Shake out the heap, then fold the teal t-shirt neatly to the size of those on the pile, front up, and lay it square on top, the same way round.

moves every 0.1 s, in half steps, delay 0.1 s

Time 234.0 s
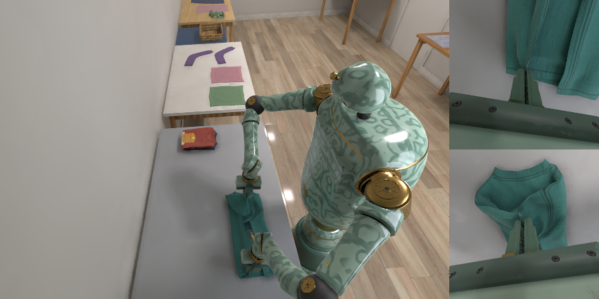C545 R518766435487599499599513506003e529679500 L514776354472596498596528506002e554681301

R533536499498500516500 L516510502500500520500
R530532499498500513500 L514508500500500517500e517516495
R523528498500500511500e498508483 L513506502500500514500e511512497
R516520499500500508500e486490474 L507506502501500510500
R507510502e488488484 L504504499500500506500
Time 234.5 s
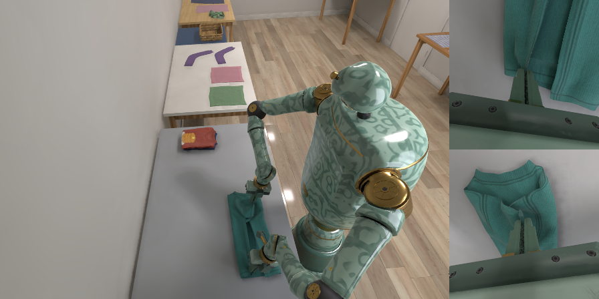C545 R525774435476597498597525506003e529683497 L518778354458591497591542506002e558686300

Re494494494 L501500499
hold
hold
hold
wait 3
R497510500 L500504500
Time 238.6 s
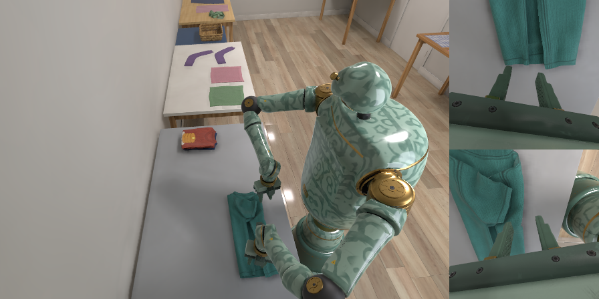C545 R538760426499600500594501534038e522671489 L521762354487599499597513480041e552669298

L487500529500506500500 B499505516
L484498535500508500500 B499505519
L481498538501508501500 B499506520
L482498539501508501500 B499506521
L484500538500508500500 B499506521
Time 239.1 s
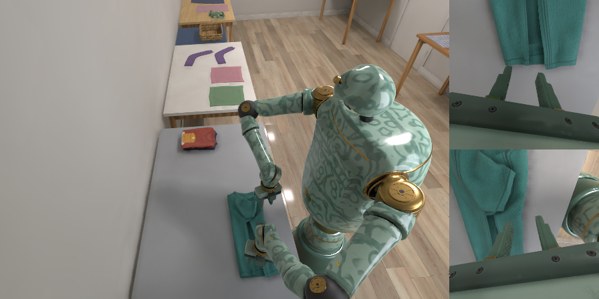C545 R538760418499600500591501540038e518671479 L521761354486599499597513480041e555670298

L485500536500508500500 B499506520
L485498534500508500500 B500506518
L487498529500506500500 B500505515
L488500522500504500500 B499504512
L493500515 B499502509
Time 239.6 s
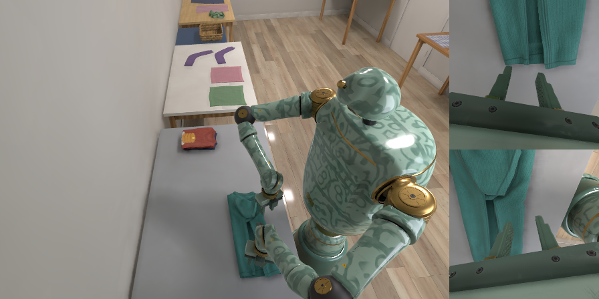C545 R539760411499600500589501546038e515671471 L521762353487599499597513480041e557672298

L497498508499502501500 B500501505
hold
hold
hold
hold
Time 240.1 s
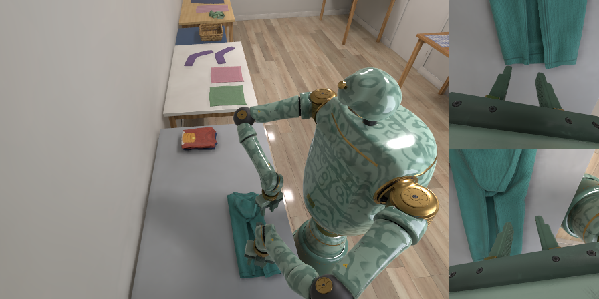C545 R539760410499600500588501547038e514671470 L521761353486599498597513480041e557672298

R503500492500494500500 L497498500500506500500
R503500483500488500503 L492500500500514497500
R505498473500482500500 L486500500502520496500
R506498466500476500500 L483500500502524493500
R508500462500472500500 L483500500502528493500
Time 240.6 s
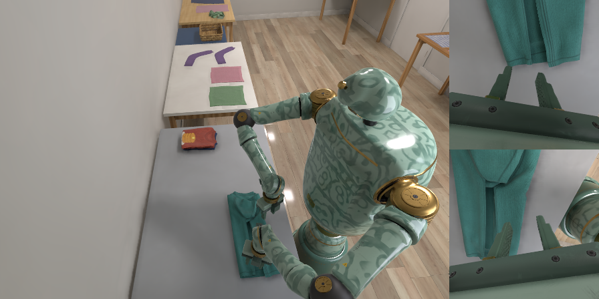C545 R540760404499600500580501560041e514671463 L517762353490600501593509464041e557671299

R508500459500470500500 L483500500502532493503
R507500458500470500500 L484500498502532493500
R507500461500470500503 L484500498503532494500
R507502461500468500500 L487502498503532494500
R507502461500468500500 L489502500502532493500
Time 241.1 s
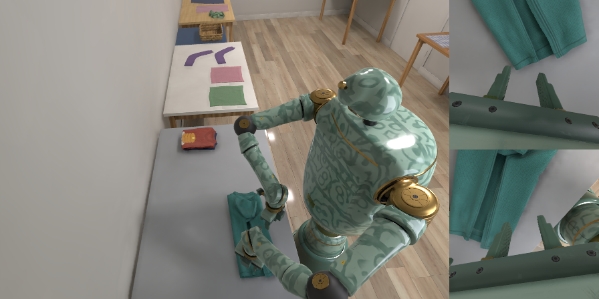C545 R542761394500600500561500579044e515670451 L514762353496600505580506441044e555672301

R507500463500470500500 L489502500500532494500
R505500465500470500500 L489502500500532494503
R505502465500470500500 L492502500502532493500
R507502463499470501503 L494502500502532493500
R505502465499470501500 L494502500502532493500
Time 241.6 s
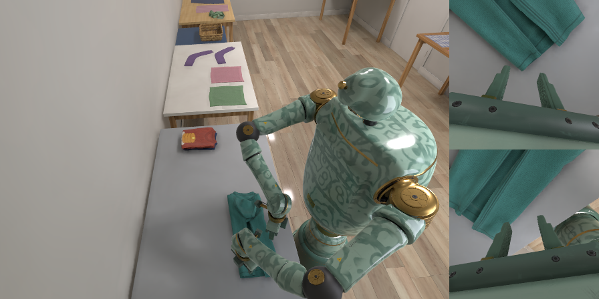C545 R543761384500600500536500593047e517669440 L511763352504600505559502419047e554674305

R504504466500470500500 L496504498502532493500
R501504466500470500500 L497504500502532493500
R502504468500470500500 L497502500502532493503
R502502468500470500500 L499502499500532494500
R502504468500470500503 L500504500502532496500
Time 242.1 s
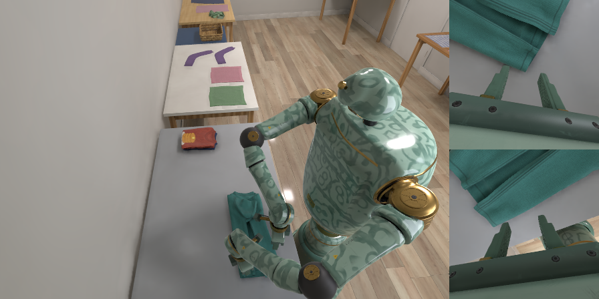C545 R544762374500600500508500600047e520668431 L510764352512599504532500405050e552676308

R502504468500470500500 L500504500503532494500
R502504470500474500500 L500504497502528493500e493502515
R501504477500496500500 L500504500499504499500
R499502484499518501500 L499502501498480504500
R500502489499528501500 L500502500498468507500
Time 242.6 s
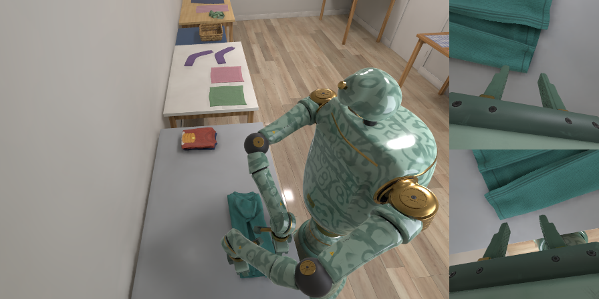C545 R544764367500600500498500600050e524669425 L510765352515599503521500402050e551677310

R502504487500532500500 L500502500498468507500
R502504487500532500500 L501504501498468507500
R500506489500530500500 L501504501498468507500
R500506489499530499500 L500504500498468507500
R499506487497532500500 L500504503498468507500
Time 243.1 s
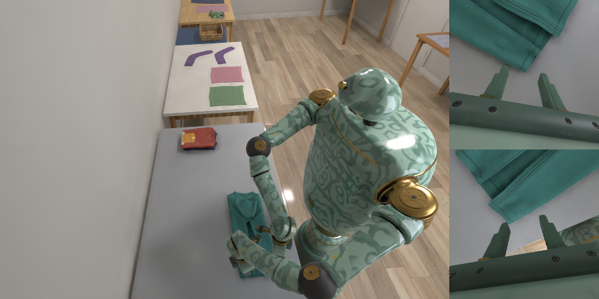C545 R544765364500600500527500596050e526673424 L510766352507600505550501413050e553677307

R500506489499530501500 L501504501498468507500
R500508489500530500500 L503504500498468507500
R500508489500530500500 L501506499498468507500e502494493
R500508489500530500500 L500506500498468507500
R500508489500530500500 L501504501498468507500
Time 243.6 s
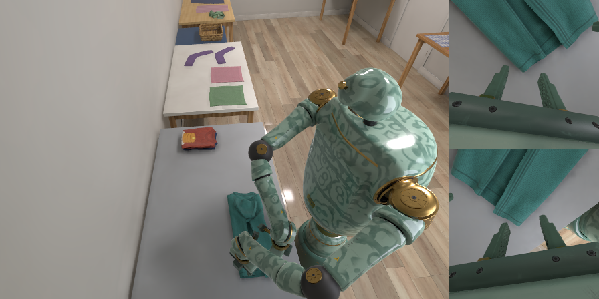C545 R543768360500600500556500583050e528677422 L510768352498600505576504435050e554676305

R500508489499530501500 L503504500498468507500
R502508490499530501500 L503506500498468507500
R502508490500530500500 L504506502498468507500
R499508490500530500500 L504506499498468507500
R499510490500530500500 L504506499498468507500
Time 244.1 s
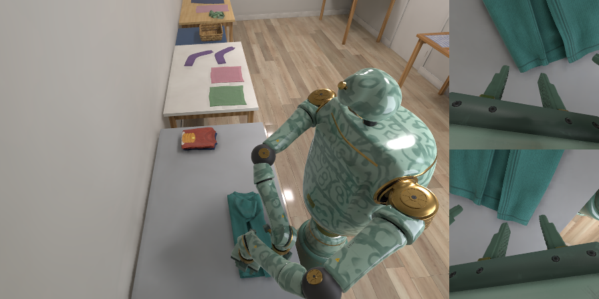C545 R543770358500600500575500566050e531680420 L510770352492600502590509458050e554676304

R499510490500530500500 L504506499498470507500
R500508492499526501500 L504504502498474507500
R499504493500520500500 L506504503498478504500
R497502494501514499500 L504504504498482504500
L504502504
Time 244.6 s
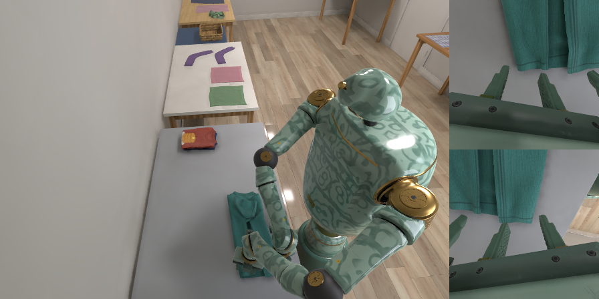C545 R544772356498600499588502547050e533683420 L511771351488599500597512478050e555677304

R497498497
hold
hold
R497498500504492496500 L501500504494502503500
R497500500504484496500 L498500504496510501500
R497500500504478496500 L494500503497518500500
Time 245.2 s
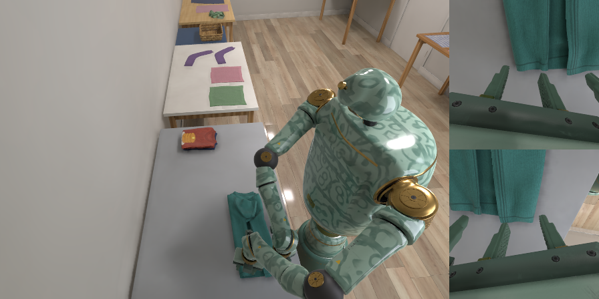C545 R544772355498600498588503548050e533683419 L511771351488599501597511477050e555678304

R500500500504472496500 L494500500497522497500
R501502501504470499500 L497502500497526497500
R501502501504468499500e506504497 L499502501499530496500
R500502500501468499500 L499502501500532494500
R500502503501470499500e503512506 L500502500500532494500
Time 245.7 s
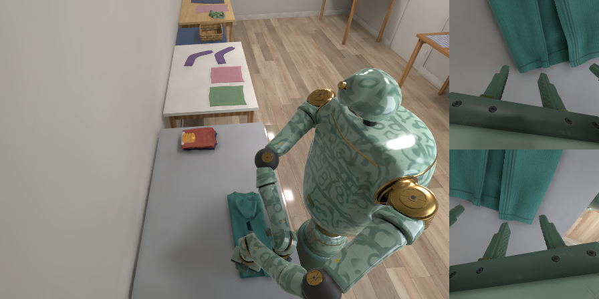C545 R543773355499600499573501569050e534683419 L510772351493600503588508454050e555678305

R501502501500470500500 L501502501500530494500
R500502500500470500500 L501502501502530493500
R500502500500470500500 L503502503502532493500e496502510
R500502500500470500500 L503502500502532493500
R500502500500470500500 L503502500503530494500
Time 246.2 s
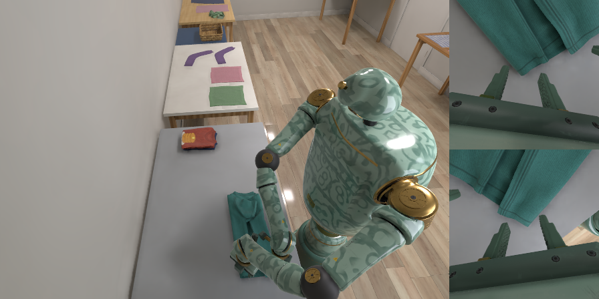C545 R543774355500600499551501586050e534684419 L510773352500600505571503430050e554679307

R500504500500470500500e503506500 L501502501503530494500
R500504500500472500500e504512504 L501502501500532494500
R501502501500472500500 L501502501502532493500
R501502501500470500500 L503502500502530493500
R500502500501470501500 L503502500502530493500
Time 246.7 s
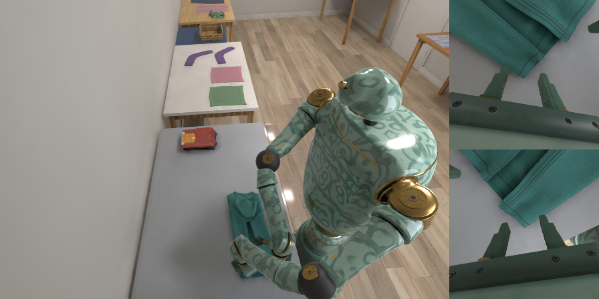C545 R543775355500600499525500597050e535685419 L510774352508600505548501412050e553681310

R501502499501470501500 L503502500502530493500
R500502500500472500500e503508503 L503502500500530494500
R500502500500474500500 L501502501500530494500
R501502501500474500500e501510504 L503502503500528494500
R500502500500478500500 L501502501502520496500
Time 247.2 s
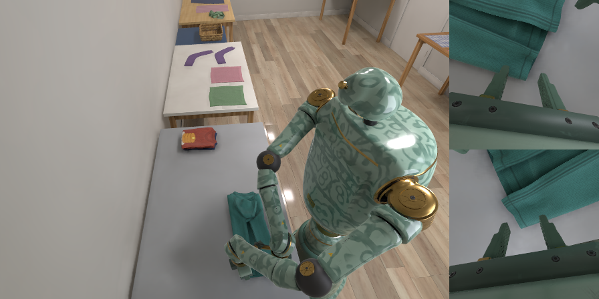C545 R543775355500600500498500600050e535686419 L511774352515599503521500402050e552683314

R500502500500486500500 L503502500502514496500
L501500499501508499500
R501498501500498500500
hold
R500500500
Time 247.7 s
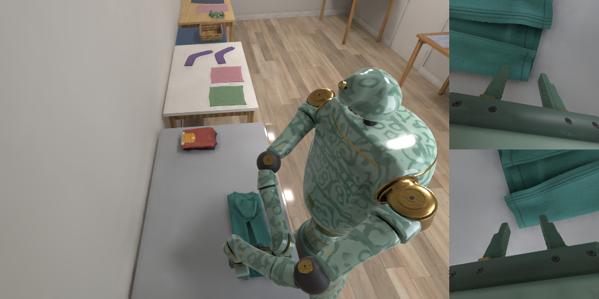C545 R543776355500600500488500599050e535686419 L511775352517599502512500401050e552684314

hold
hold
R501508501501500501500 L500508500501500501500
R501516499504500502500 L500516500504500504500
R503518497 L500520500507500507500
